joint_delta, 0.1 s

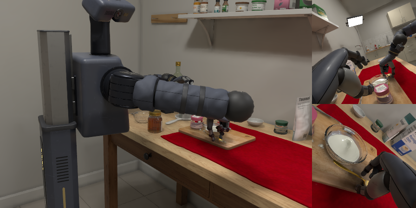R joints 83 35 -97 118 37 -81 86, 526 -85 797, 11 -4 -99, 99 4 11, 14, tips 15 25 125, 15 63 126, 7 43 74, -10 40 66, -22 39 59. L joints 53 56 -49 82 -24 67 112, 531 197 934, -9 -80 -59, -28 59 -76, 50, tips 15 -15 125, 24 -79 125, 6 -79 126, -10 -40 66, -22 -39 60. Torso joints 554. Base. Camera -241 -1083 1230, 42 88 -23, 91 -43 2

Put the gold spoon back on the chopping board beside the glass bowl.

R503502499502502500500501t500501501i500500500m500500500r500500500l500500500 L500499500499500500499499t500500500i500500500m500500500r500500500l500500500
